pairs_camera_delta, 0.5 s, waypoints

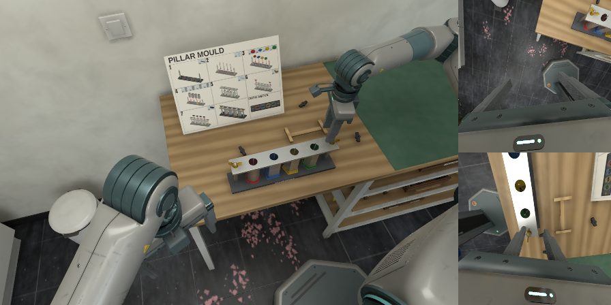R 322 -67 920, 5 55 83, 4 -83 55, 47. L -93 189 562, 5 55 83, 79 -53 31, 128. Base. Camera 897, -5 -55 -83

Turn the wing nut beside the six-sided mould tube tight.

R: position x=+16 y=+13 z=-10 rotation rx=+0.0 ry=+0.0 rz=+0.0 grip=-8 | L: position x=+0 y=+0 z=+0 | base forward=+0 left=+0 turn_left=+0.0
